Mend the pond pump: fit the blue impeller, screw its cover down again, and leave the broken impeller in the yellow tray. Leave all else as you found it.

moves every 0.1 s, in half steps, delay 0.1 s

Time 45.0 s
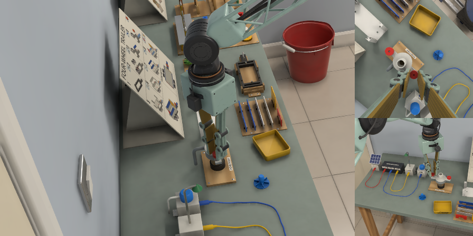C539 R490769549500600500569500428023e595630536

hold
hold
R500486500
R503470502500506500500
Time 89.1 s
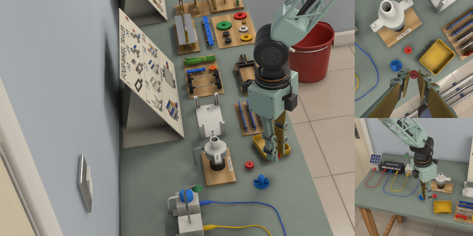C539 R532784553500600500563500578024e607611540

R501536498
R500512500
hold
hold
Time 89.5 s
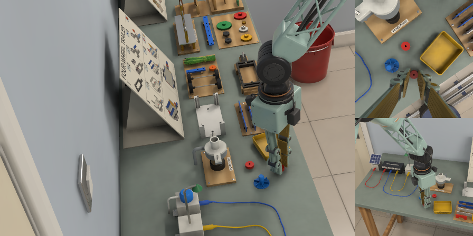C539 R532791553501600500563500577024e605614541

hold
R500500500500500500510
R500500500500500500508
hold
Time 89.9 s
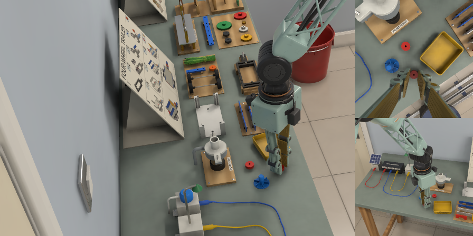C539 R532791553501600500563500577034e605614541

R500500500
R500496500501500503511
R497474501502500504500
R494444501506500506500
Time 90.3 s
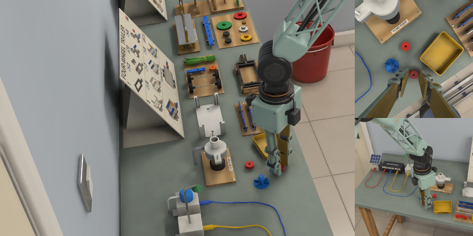C539 R532790553499600500563500577038e606612540

R478424505513500513500
R457416508517502521500
R436422511519502522500
R422434514519500522500
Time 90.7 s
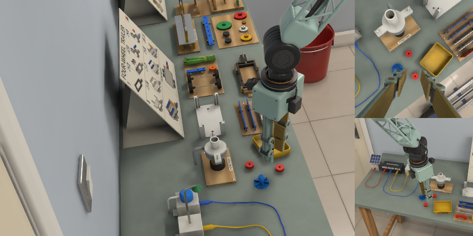C539 R524771555485598511564501577043e614601535

R411448516519500522500
R407456519521500523500
R403468518523500524500
R401482517521500526500
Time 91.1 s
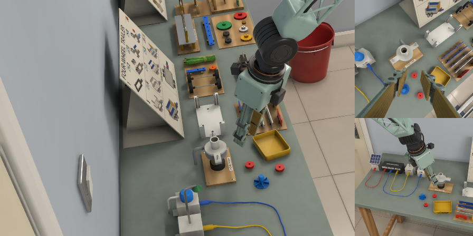C539 R506762558473594523564500577043e613602530

R418514516519500522500
R442542512517500518500
R466548504510500514500
R487536501
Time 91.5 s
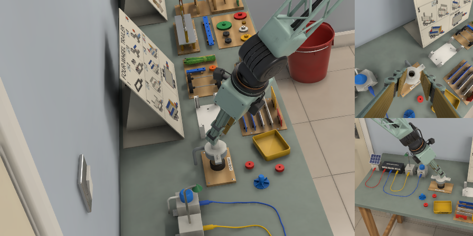C539 R490768561462586533564499577043e606611527

R499518502
hold
hold
R499500502502500501500
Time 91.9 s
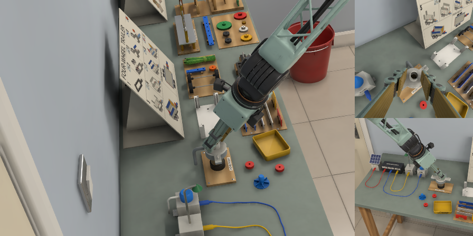C539 R490770561460585534564500577043e605612527

hold
R500500500500500500460
R500500500500500500460
R500500500500500500460
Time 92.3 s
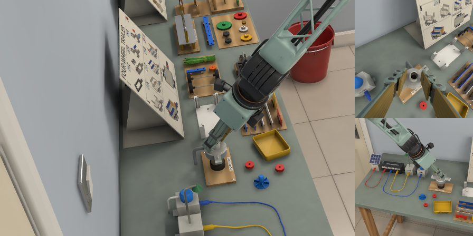C539 R490770561460585534564500577042e605612527

R500500500500500500464
hold
hold
hold
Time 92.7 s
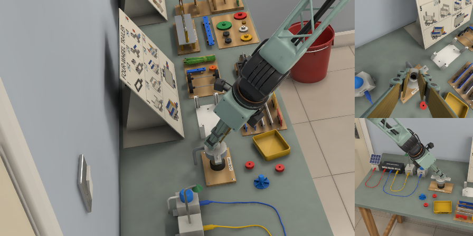C539 R490770561460585534564500577024e605612527

hold
R500488500
R498472499
R491460496
R477462492
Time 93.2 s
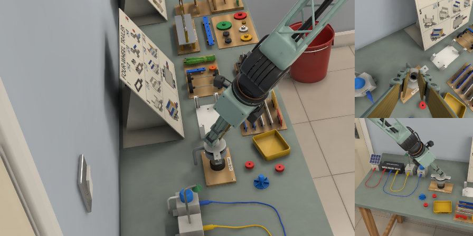C539 R489764560460585534564500577024e607610527

R445480481
R423500472
R414526468
R420544472
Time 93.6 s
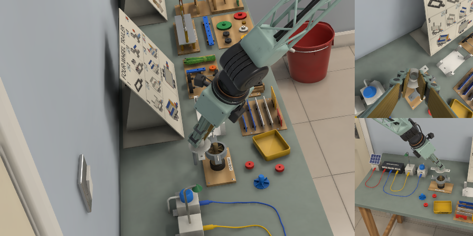C539 R475765555462586533565499576024e600619523

R435564479
R452580486
R469582492
R485578497
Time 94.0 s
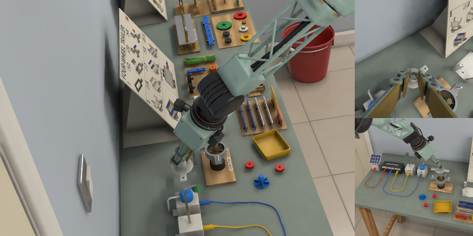C539 R464783551461586534565499576024e590636521

R496558500
R498534499
R501516498
hold
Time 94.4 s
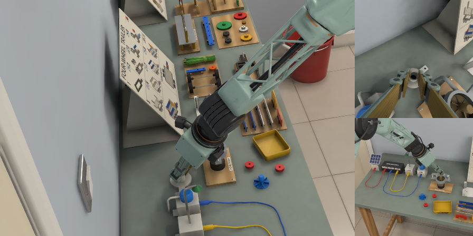C539 R463789551459585534564500577024e588642521

hold
R502502501
R502502501500500500510
R500502500500500500509
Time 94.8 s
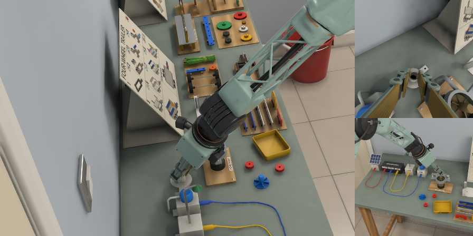C539 R463789551460585534564500577025e588642521

R500502500
hold
R500496500
R500478500
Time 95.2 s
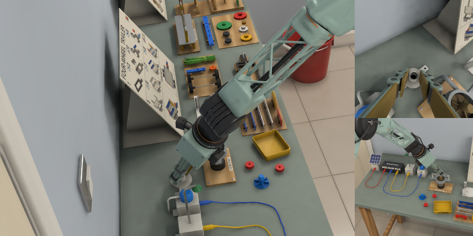C539 R463789551459585534564500577034e588642521

R502456501
R509436504
R522430510498500499497
R544430517
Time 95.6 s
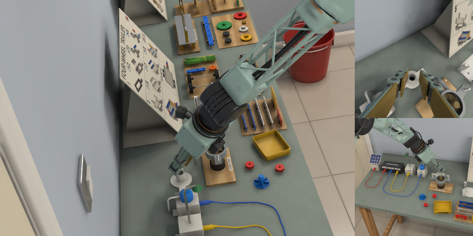C539 R466777552459585534564500577034e593632522

R565436525
R578452531499502494500
R583470534499502494500
R573498531
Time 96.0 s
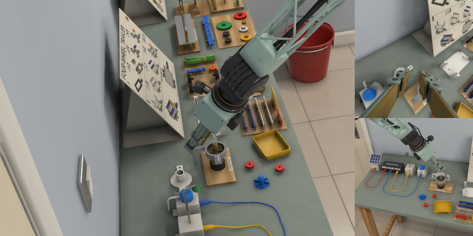C539 R482766558459585533564501577031e603614525

R560520525
R533534515
R513532506
R500520500
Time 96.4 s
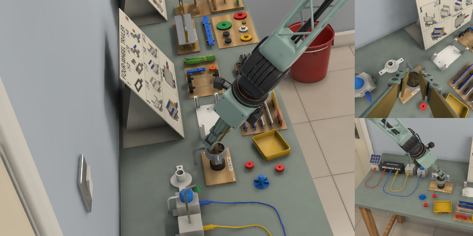C539 R490772561460585533564500577031e605613528

hold
hold
hold
hold
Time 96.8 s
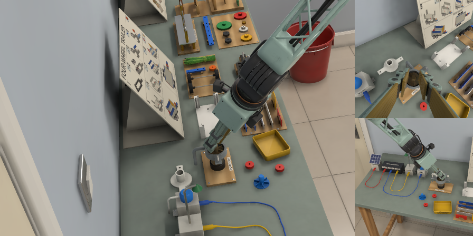C539 R490772561460585533564500577031e604614528

R502500501498500499470
hold
R500500500500500500500
hold
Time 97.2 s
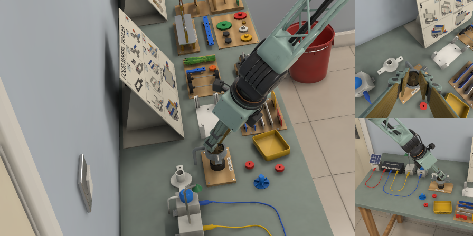C539 R490772561461586533564500577015e604613528

hold
hold
hold
hold
R500482500
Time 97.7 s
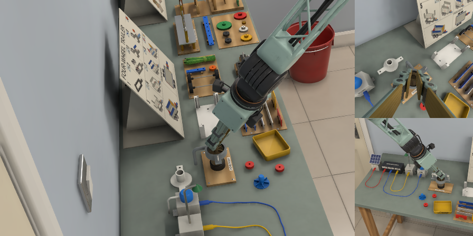C539 R490772561461586533564500577014e604614528

R506466502
R528458511500502500500
R554464523500504500500
R578480531498506499500
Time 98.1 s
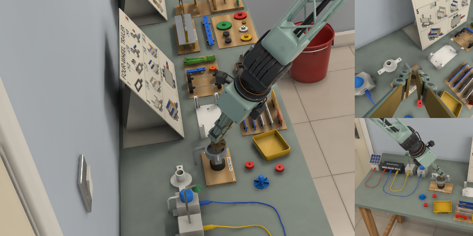C539 R496764564460585534565501576014e610606529

R590500537499508497500
R594518539500508496500
R595528538500508496500
R589540536502508497500
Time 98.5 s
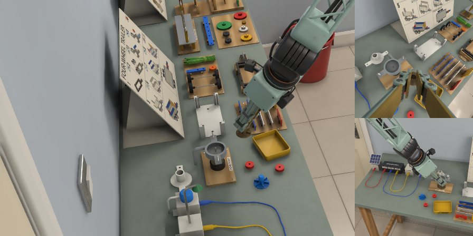C539 R518767572461585535569501573014e617598534

R581552533502508497500
R556554524499506497500
R530548512499504497500
R516534505
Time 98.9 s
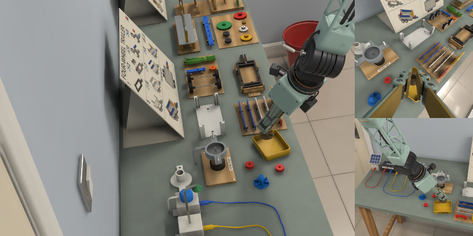C539 R528777577463586536571501571014e615601537

R509520504501504498500
R506510502
R502506501
R502502501
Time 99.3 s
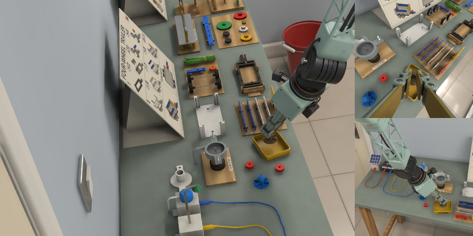C539 R530780577464586537572500569014e613602538

hold
hold
R501520498
R501538498
R498536499
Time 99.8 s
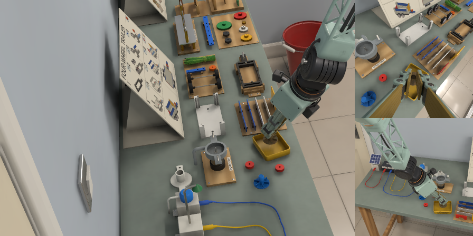C539 R530783577465586537572500569014e611605538

R501522498
R500510500
hold
hold
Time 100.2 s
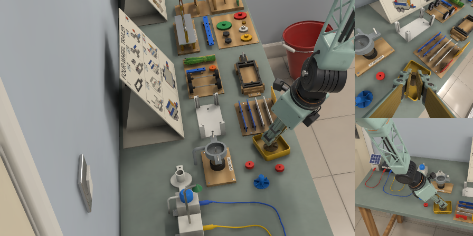C539 R530787577464586537572500569014e609607538

R500502500500500500510
R500502500500500500509
hold
hold
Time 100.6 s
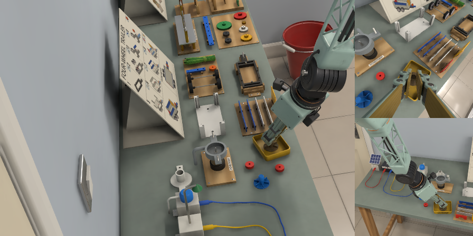C539 R530787577464586537572500569021e609608538

hold
hold
R500488500500500500508
R501466498500498500500
R494450480500496500500
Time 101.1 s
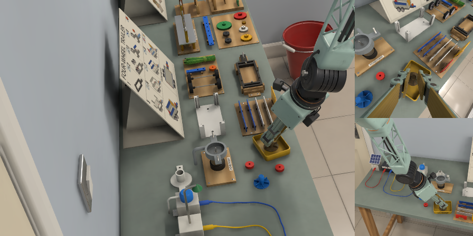C539 R530785577464586537572500569024e611605538

R485452450500492500500
R476464423501490498500
R475476410501488498500
R473492406500488500500
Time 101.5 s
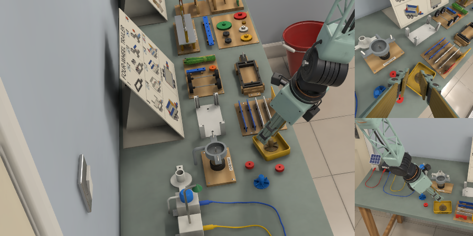C539 R526775564462586535567500574031e615599528

R470502407499488502500
R474510419499490502500
R482518443498492499500
R488520466498494499500
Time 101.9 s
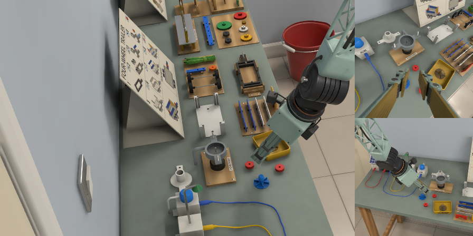C539 R520777544459586532561499579031e612602518

R493516481499494502500
R496506488
R497502493
hold
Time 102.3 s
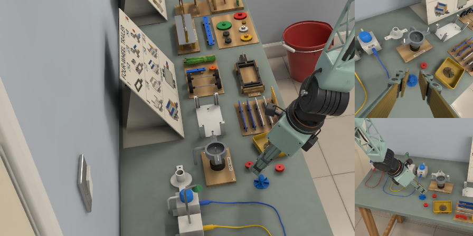C539 R519779541458585531559499581031e611604516

hold
hold
R500522500
R500542500
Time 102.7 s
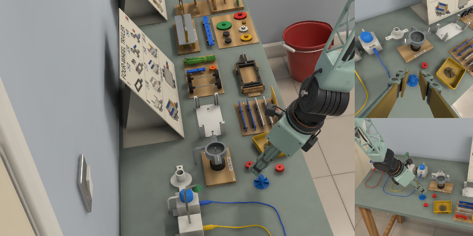C539 R519780541458585531559500581031e610605516

R500542500
R502526501
R500512500
hold
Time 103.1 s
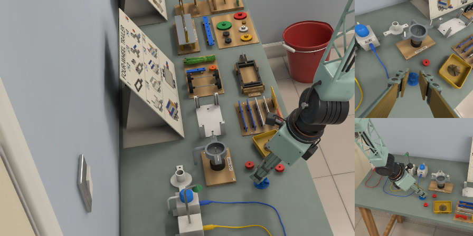C539 R519788541458585531559500581031e606610516

hold
hold
R500502500498500499469
hold
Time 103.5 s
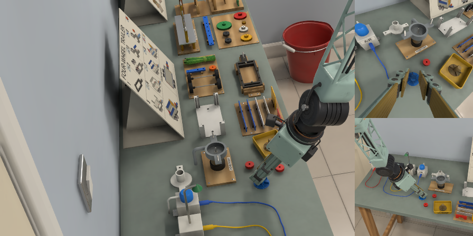C539 R519788541458586531559500581031e606610517

R500500500500500500500
hold
hold
hold
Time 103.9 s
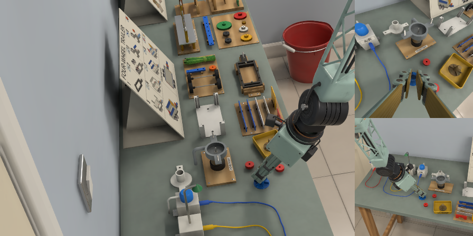C539 R519788541458586530559500581014e606610517

hold
hold
R499476502
R494450506
R477430516498498499500
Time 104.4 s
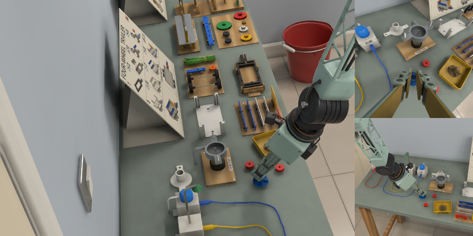C539 R518780542458585530559500581014e609606517

R454424530
R441432543500498500500
R428440549500496500500
R418458554
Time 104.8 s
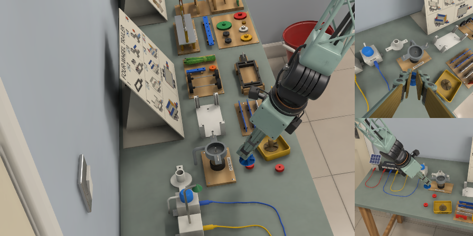C539 R507768550458586529557500582014e613601523

R416468556501498503500
R433488545
R453502532503496507500
R470508521
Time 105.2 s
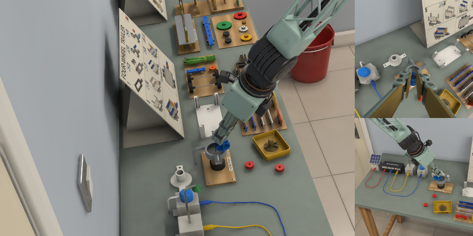C539 R491765560458586528555500583014e609607529

R482506512
R492500505502500501500
R497502501
R500502500
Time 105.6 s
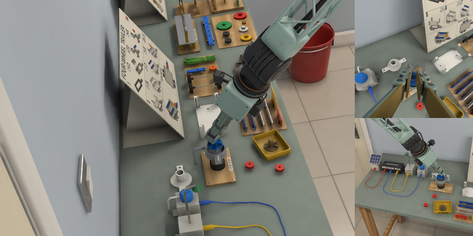C539 R490766561457586529555500583014e608608530

hold
hold
R502504501
R501508503
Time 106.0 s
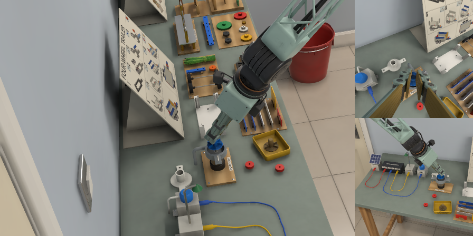C539 R490766561457586529555500583014e608608530

R499514502
R500518500
R500520500
R500520500
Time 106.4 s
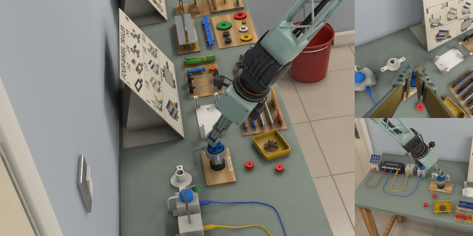C539 R490770561457586528555500583014e606611530

R500518500
R500514500
hold
hold
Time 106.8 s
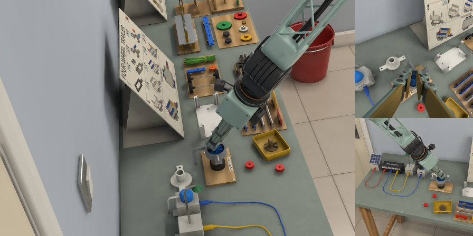C539 R490772561457585529555500583014e605612530

R500504500498500499510
R500504500500500500509
hold
hold
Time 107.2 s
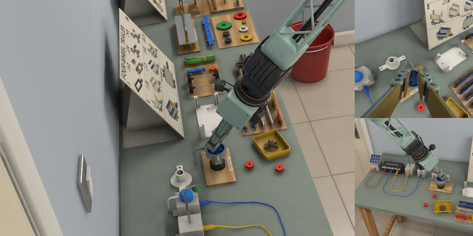C539 R490773561457586528555500583023e605612530

R500496500500500500520
R500480500
R494462498
R468460487
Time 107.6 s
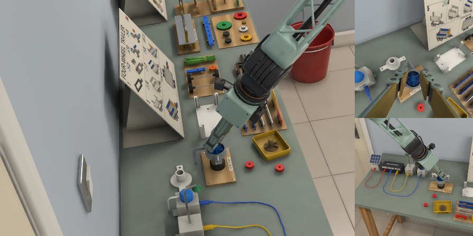C539 R489768561457585528555500583043e607610530

R440476475500500500500
R424498470
R421510468
R422532469502500504500
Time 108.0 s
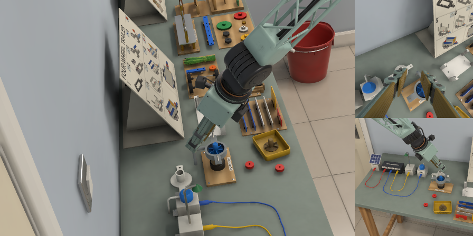C539 R472767554458586528556500583043e601618526

R433548475
R455548485503498507500
R478540493
R491528496
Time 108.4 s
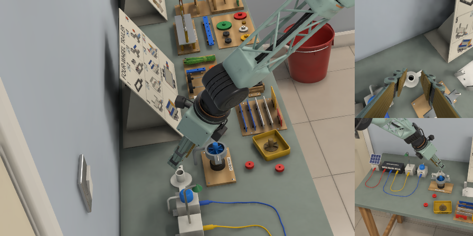C539 R464776551457585529555499583043e593631523

R496520500
R497512501
hold
hold
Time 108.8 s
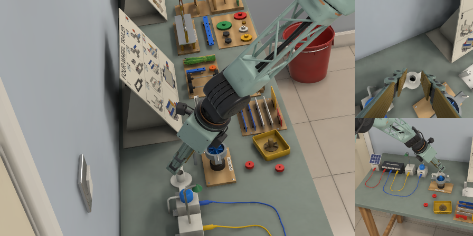C539 R464779551455585529555500584043e592632523

R500500500
hold
hold
R500526500
R500550500
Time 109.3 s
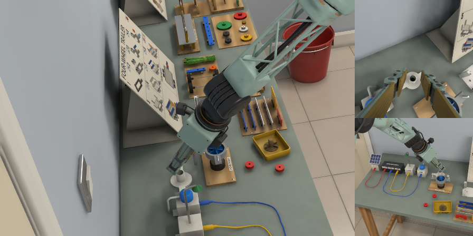C539 R464781551455585529555500584043e592634523

R500554500
R500536500
R498516499
R500508500
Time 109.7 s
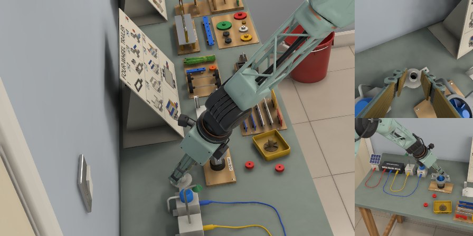C539 R463789551455585529555500584043e589639523

hold
hold
hold
R500500500500500500460
R500500500500500500460
